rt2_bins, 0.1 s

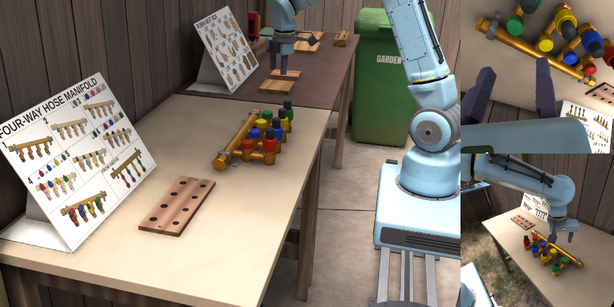R 508 -180 213, 0 0 -100, -70 71 -1, 50. Camera 204 1311 662, 27 -86 -44, -95 -30 0

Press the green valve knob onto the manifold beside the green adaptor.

1 128 128 128 128 128 128 78
